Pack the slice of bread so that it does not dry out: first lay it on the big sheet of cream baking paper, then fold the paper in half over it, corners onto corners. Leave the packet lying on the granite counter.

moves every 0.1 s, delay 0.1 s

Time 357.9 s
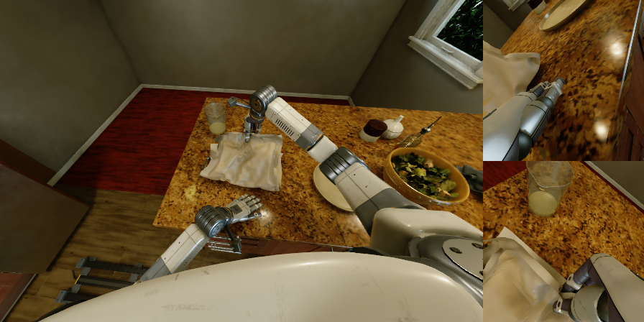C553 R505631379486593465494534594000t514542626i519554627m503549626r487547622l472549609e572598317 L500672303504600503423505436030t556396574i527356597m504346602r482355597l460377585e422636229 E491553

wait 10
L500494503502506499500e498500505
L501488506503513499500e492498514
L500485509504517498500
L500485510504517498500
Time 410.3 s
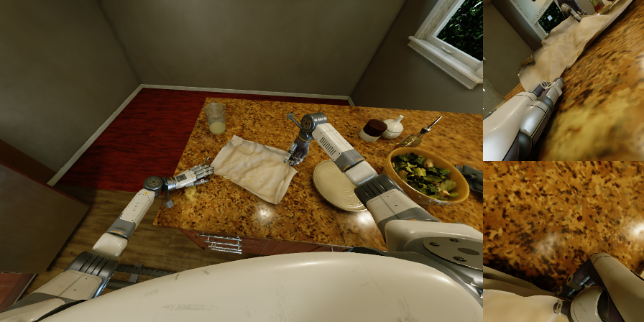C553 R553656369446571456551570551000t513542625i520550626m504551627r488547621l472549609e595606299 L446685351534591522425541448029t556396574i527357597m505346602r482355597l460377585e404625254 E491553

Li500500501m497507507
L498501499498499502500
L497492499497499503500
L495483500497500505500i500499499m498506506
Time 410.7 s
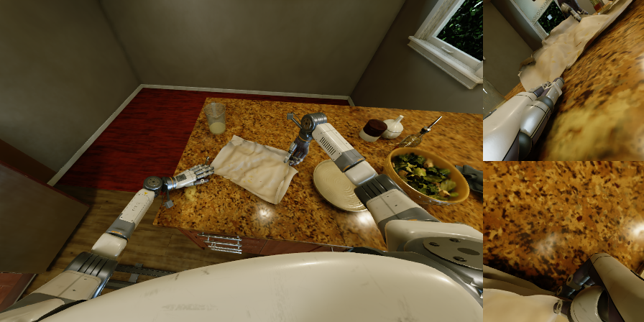C553 R553656369446572456551570551000t513542625i520550626m504551627r488547621l472549609e595606299 L445683350533592521425539447028t556396574i527357598m503349605r482356599l460377585e402624253 E491553

L495476501497500505500i500498497r500499499
L496474500497500505500m501498498
L497474500497500505500m502495495
L499473503497499505500i500499498m502495494
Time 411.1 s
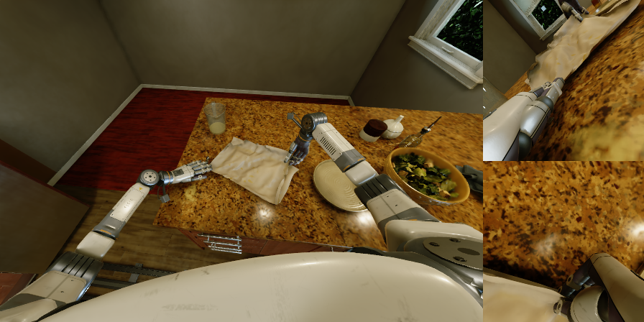C553 R553656369446572456551570551000t513542625i520550626m504551627r488547621l472549609e595606299 L443673350526595518422531446028t556396574i527357598m503350606r482355598l460377585e395619253 E491553

L504472508496499505500i500499498
L509470514495498506500i500499498e497490518
L515470520494497507500i500498497m500499499
L521471523494496507500
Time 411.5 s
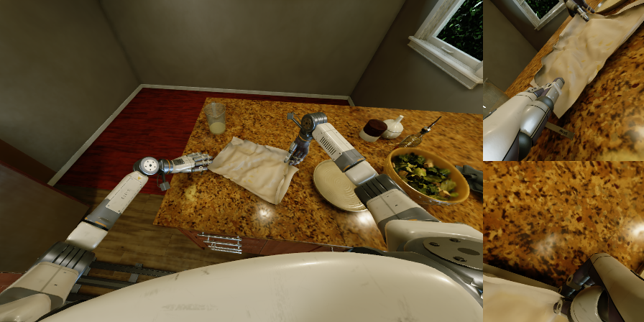C553 R553656369446572456551570551000t513542625i520550626m504551627r488547621l472549609e595606299 L446661356517598511421520441028t556396574i526359600m504347602r482355598l460377585e393615261 E491553

L522470525494495508500
L522469525494495508500
L522470525494496508500
L521471524494496507500
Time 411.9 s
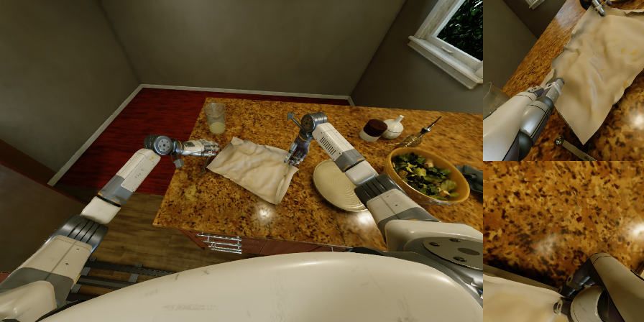C553 R553656369446572456551570551000t513542625i520550626m504551627r488547621l472549609e595606299 L455648366504600503424506435028t556396574i526359600m504347602r482355598l460377585e399609277 E491553

L518475521495496506500
L513481516496497505500
L507491508
hold
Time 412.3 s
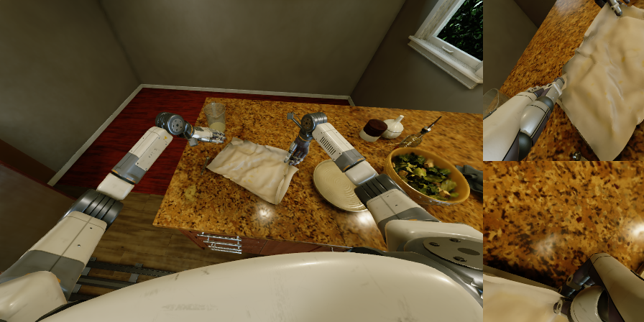C553 R553656369446572456551570551000t513542625i520550626m504551627r488547621l472549609e595606298 L461640372497600497427496432028t556396574i526359600m504347602r482355598l460377585e406603287 E491553

hold
L499500499
hold
hold
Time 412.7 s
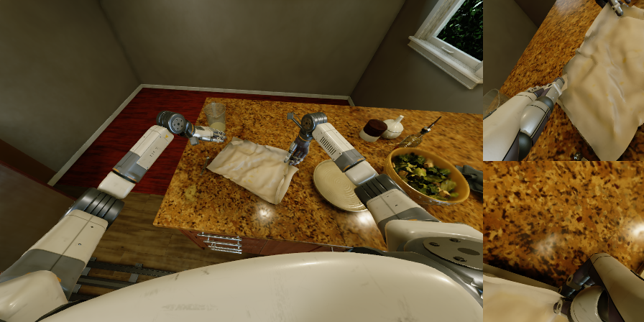C553 R553656369446572456551570551000t513542625i520550626m504551627r488547621l472549609e595606299 L461640372497600498427497432028t556396574i526359600m504347602r482355598l460377585e406603287 E491553

hold
hold
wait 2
L503500499501502499500
L510500498503504497500
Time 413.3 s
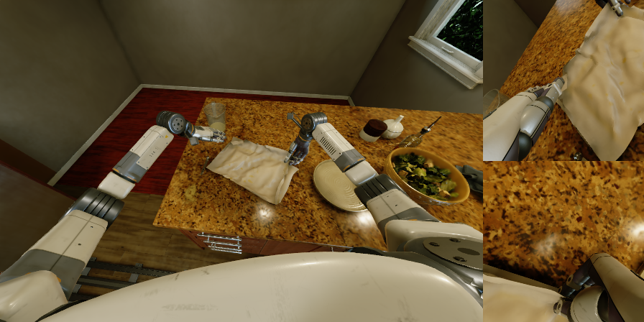C553 R553656369446572456551570551000t513542625i520550626m504551627r488547621l472549609e595606299 L461640372498600498426497433028t556396574i526359600m504347602r482355598l460377585e406603287 E491553

L519500495505508494500
L529499492507511491500e501506495
L536498490509514488500e500506494
L542495487512515485500e501510491
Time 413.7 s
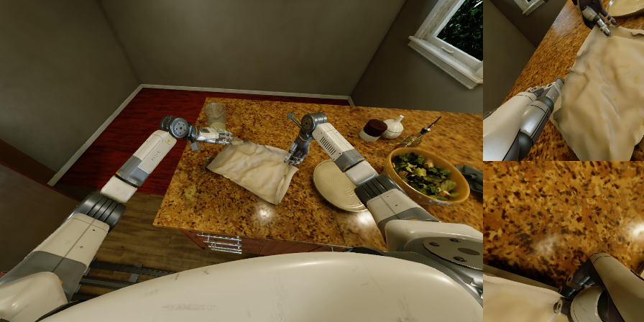C553 R553656369446572456551570551000t513542625i520550626m504551627r488547621l472549609e595606299 L473640369511599507417513445028t556396574i526359600m504347602r482355598l460377585e406606285 E491553

L547491484515515482500e503514488
L550486481517514479500e503515486
L549481480518511477500e503515485
L546477479519507476500e504517483
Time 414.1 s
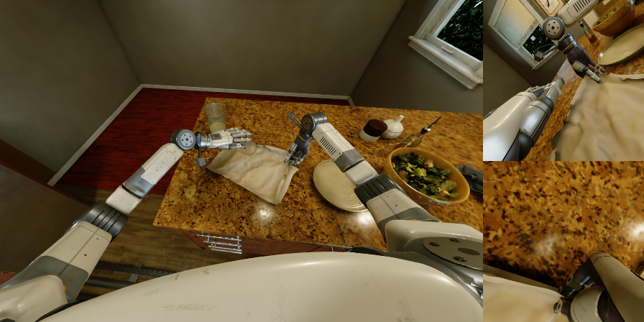C553 R553656369446572456551570551000t513542625i520550626m504551627r488547621l472549609e595606299 L495633363542587525418548470028t556396574i526359600m504347602r482355598l460377585e407612279 E491553

L541474480519502475500e505518481
L534473482517496476500e505518479
L524475485514490478500e505517478
L516481487511485481500e506517476
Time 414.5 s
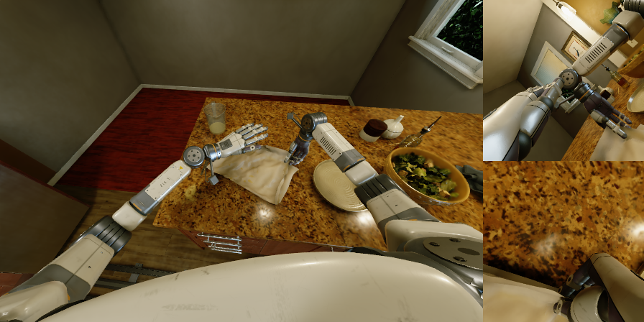C553 R553656369446572456551570551000t513542625i520550626m504551627r488547621l472549609e595606299 L510621356565560547441579483028t556396574i526359600m504347602r482355598l460377585e409619271 E491553

L507490490506482485500e506517475
L501502490500480490500
L498514489495479496500e507516474
L497524484490480502500e506513475
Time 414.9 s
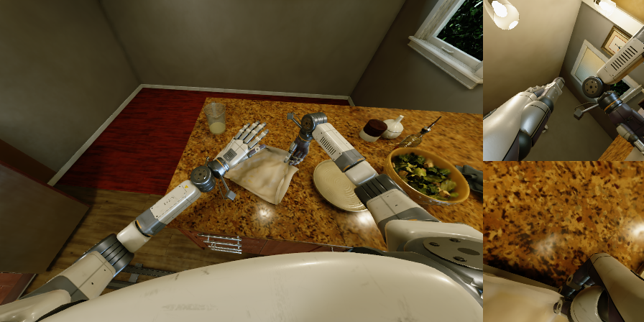C553 R553656369446572456551570551000t513542625i520550626m504551627r488547621l472549609e595606299 L511621352557549566460587470028t556396574i526359600m504347602r482355598l460377585e411626260 E491553

L497533479486484507500e506511475
L498540472483489511500e506510476
L500542466481493513500e505509478
L502542460481497514500e504508480
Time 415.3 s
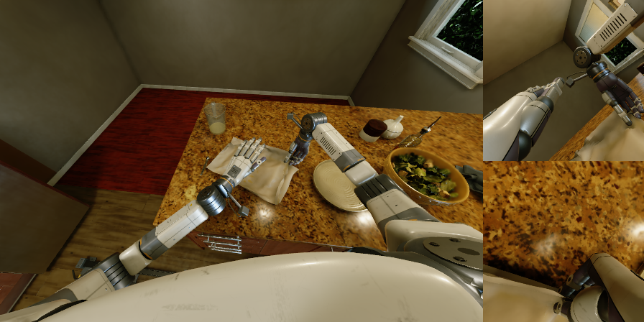C553 R553657369446572456551570551000t513542625i520550626m504551627r488547621l472549609e595606299 L509637340537571560457570443028t556396574i526359600m504347602r482355598l460377585e414630250 E491553

L504538457482502514500e503506482
L504533457483505514500e503504484
L504527459485507512500e503503486
L504520463488507509500e502503489
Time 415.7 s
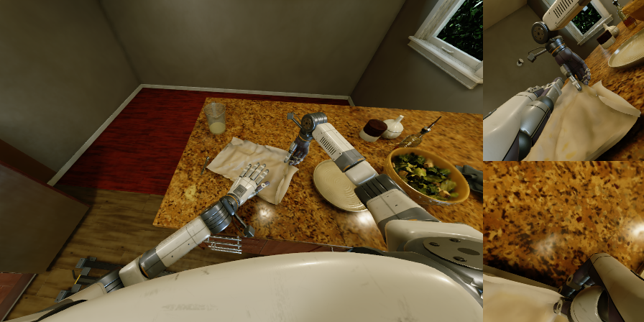C553 R553656369446572456551570551000t513542625i520550626m504551627r488547621l472549609e595606299 L511653321524589538442545432028t556396574i526359600m504347602r482355598l460377585e415632243 E491553

L503515470490506507500e501502492
L502509479493505505500e501501495
L502505489496503503500
L501502496
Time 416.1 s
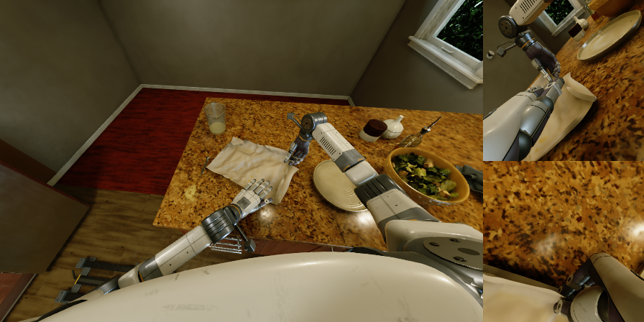C553 R553656369446572456551570551000t513542625i520550626m504551627r488547621l472549609e595606299 L511657311519594527434533432028t556396574i526359600m504347602r482355598l460377585e416633240 E491553

hold
hold
L502511501
L505522501501499500500
L507529501502498500500
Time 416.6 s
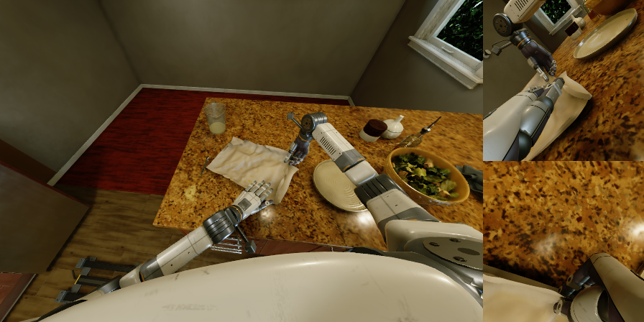C553 R553656369446572456551570551000t513542625i520550626m504551627r488547621l472549609e595606299 L513662311519594527434533432028t556396574i526359600m504347602r482355598l460377585e417634239 E491553

L508530501502498500500
L507528500501498499500
L504524500500499498500
L502521500499499497500
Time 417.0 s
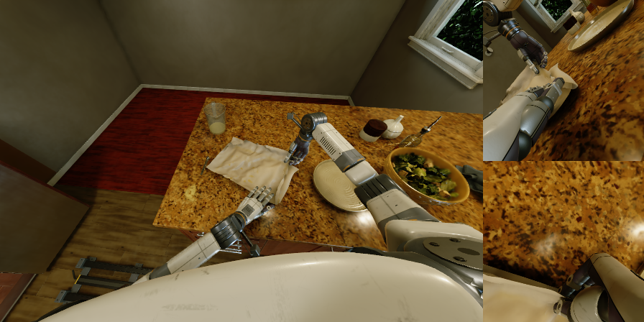C553 R553656369446572456551570551000t513542625i520550626m504551627r488547621l472549609e595606299 L515674311519594529436534431028t556396574i526359600m504347602r482355598l460377585e422635234 E491553

L502519500498499497500
L502517499498499497500
L501515499499500497500
L501513499499500497500
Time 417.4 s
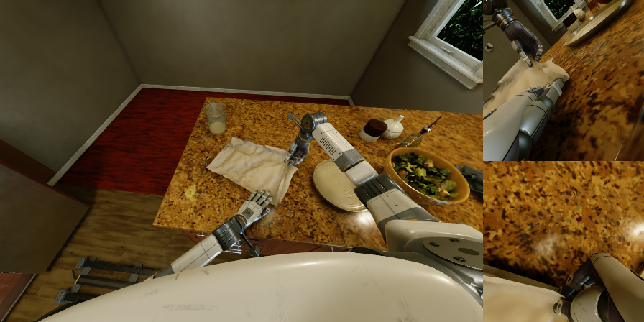C553 R553656369446572456551570551000t513542625i520550626m504551627r488547621l472549609e595606299 L516681311523593527438536430028t556396574i526359600m504347602r482355598l460377585e423636233 E491553

L501510500499500497500
L501510500499500497500
L500510499i501497496l500501501
L500508499499499499500i501497496
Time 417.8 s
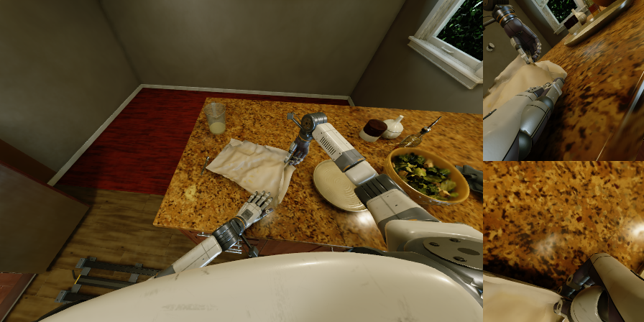C553 R553656369446572456551570551000t513542625i520550626m504551627r488547621l472549609e595606299 L517684311527592527440538430030t556396574i526356597m504346601r482354597l460376584e424636232 E491553

Li501498497m500501502l500502502
R503501496499501500500 L499505499i501498496
R507501490497503501500 Li501498496m500502503r500502502l500502503
R509501487497504501500 Li501498495
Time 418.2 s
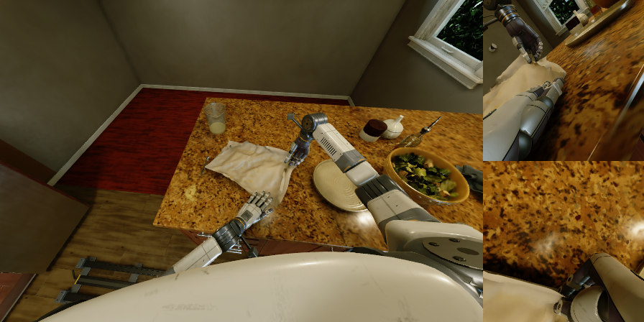C553 R554657367445571456551571549000t513542625i520550626m504551627r488547621l472549609e597606297 L517685311528592528441540430031t556396574i527355596m504345600r482353595l460376584e425636231 E491553

R509501487497504501500 Li500498495m500503504r500503503
R508501488497503501500 Li501497494m500504504l499502502
R507502489497503502500 Li501497493r500503504
R507503490497503502500 Li501496492m500503503r500503504l499502502
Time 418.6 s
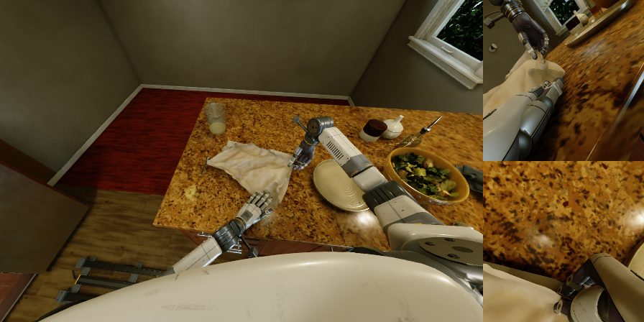C553 R558657362441568456552574543000t513542625i520551626m504551627r488547621l472549609e600607293 L517685311528592528441540430032t556396574i527353593m505345600r482354596l460377585e424636231 E491553

R507503490497503501500 Li500500499m500504504r500504504
R506503489497503501500e509498492 Li499502504m500504505l500502502
R505503490497503502500 Lm500505505r500504505
R504502494 Li499504506r500504505
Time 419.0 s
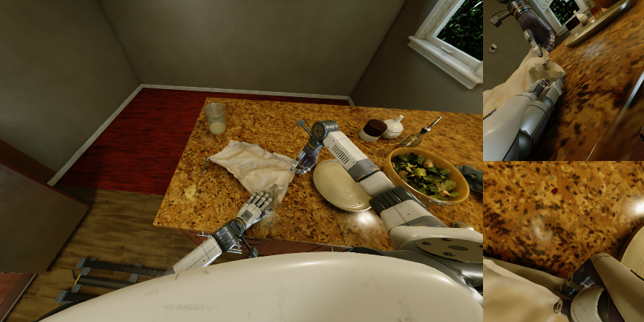C553 R560658357438565456553576537000t513542625i520551626m504551627r488547621l472549609e604607290 L517685311528592528441540430031t556396574i527353593m505346601r483354596l460378586e425636231 E491553

Lm499505505
Li500503503l501501501
Li500502502
Li500502502m499504505
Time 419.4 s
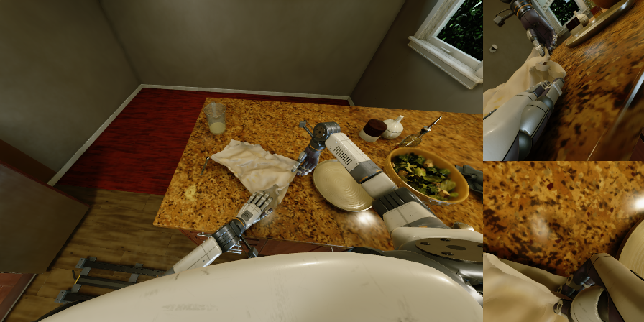C553 R560658356437564456552577537000t513542625i520551626m504551627r488547621l472549609e604607289 L517684311529592528441540430030t556396574i527356596m505347601r483355597l460378586e425636231 E491553

Lr499504504
Li500502502
Lm499504505l501500500
hold
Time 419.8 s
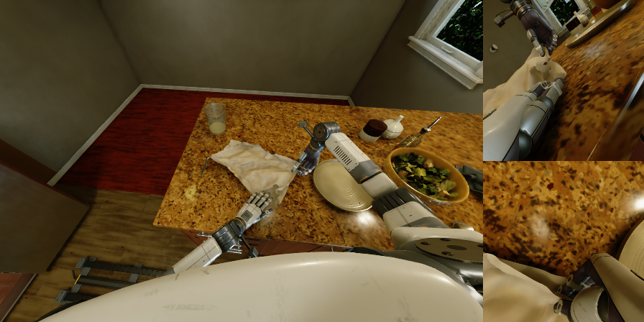C553 R560658356437564456552577537000t513542625i520551626m504551627r488547621l472549609e604607289 L517684311529591528441540430030t556396574i527357596m504346602r482355597l460378585e425636231 E491553

Li500501502r499504505
Lm499504504
Lm499503503
L499505500i500502502m499503504
Lm500504505
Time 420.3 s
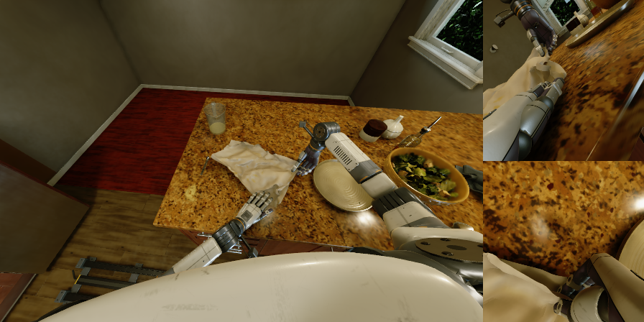C553 R560658356437564456552577537000t513542625i520551626m504551627r488547621l472549609e604607289 L517684311529591528441540430030t556396574i527356597m504346602r482355597l460377585e425636231 E491553

hold
Lm500503503
hold
R500501501 Lm500504504
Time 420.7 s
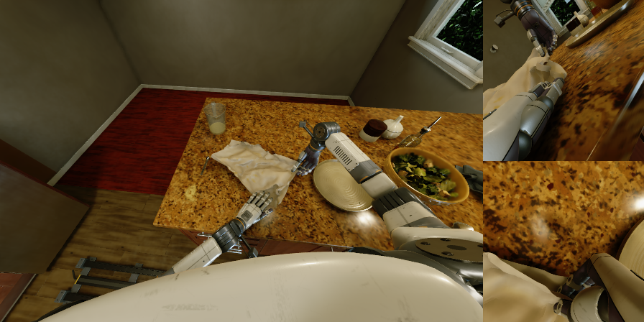C553 R560658356437564456552577537000t513542625i520551626m504551627r488547621l472549609e604607289 L517684311529591529441540430029t556396574i527357597m504346602r482355598l460378585e425636231 E491553

R499506500 L499505500497500502500r499505504
R498512499499500500500 Lm500505504
R497515498 Ll500499500
R497514498499499500500 Lm501504504
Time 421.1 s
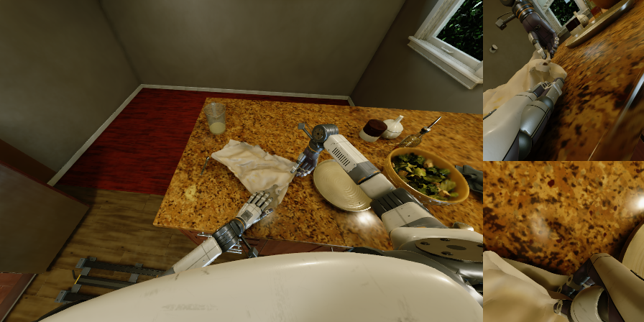C553 R560662356437564455552577536000t513542625i520551626m504551627r488547621l472549609e603608289 L517684311529592528441540430029t556396574i527357597m504347602r482356597l461377585e424636231 E491553

R498512499499499500500 Li499501501
R499510499499499500500 Lr499504504
R499509500
R500508500499499500500 Lm501505505
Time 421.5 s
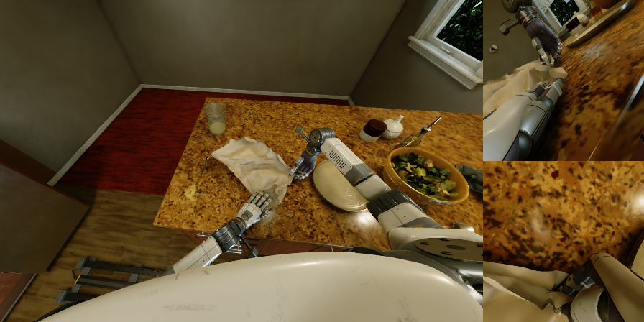C553 R559666355438563454552578536000t513542625i520550626m504551627r488547621l472549609e601609289 L517684311529592528441540430029t556396574i527357597m504347602r482356597l461377585e424636231 E491553

R500508500
R500509500 Li500501501m501505506
Lm502506506r500503505
L499505500m502505506
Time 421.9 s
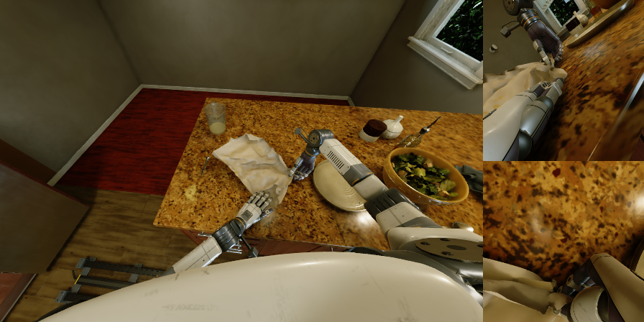C553 R559668356438563453552577536000t513541625i520550625m504548626r488547621l472549609e601609290 L517684312529592528441540430029t556396574i527357597m504347602r482355597l461377585e425636232 E491553

R499507499 L498500499498500503500m502505505
L497494497r500503503
L496489497498500503500i500500501m501504504r499501501
L495486497499500503500i500499499r500499499
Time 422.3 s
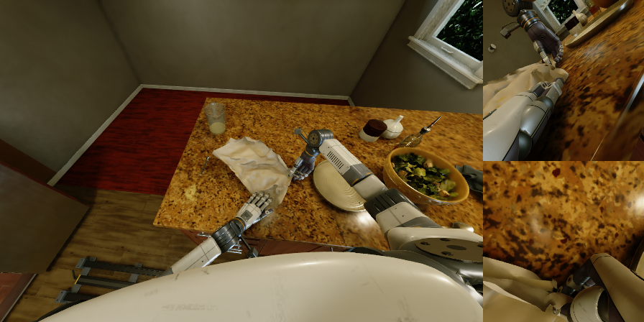C553 R559668356438563453552577536000t514540625i520550625m504547625r488547621l472549609e601609290 L516682310526593527440538430027t556396574i527357598m506351606r482358601l461377585e423636231 E491553

L496483497500500503500m499498498r500498497
L497481496500500503500m499496496
L497478495499500503500m499496496r500500499
L496476494499501503500r500501500
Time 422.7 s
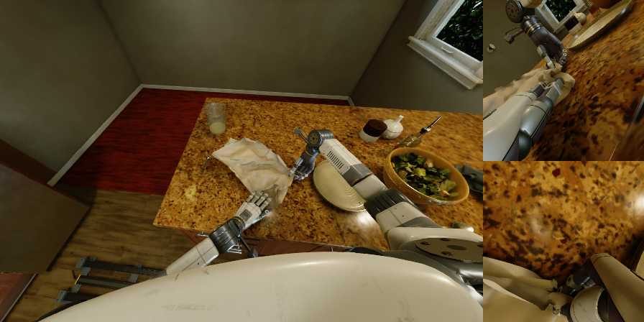C553 R559668356438563453552577536000t514540625i520550625m504547625r488547621l472549609e601609290 L514674308522594527438535430029t556396574i527357597m505348603r482358602l461377585e420635231 E491553

L497476495500501503500r500497496e492498505
L497478496500500502500
L498486498
L499495500499500501500
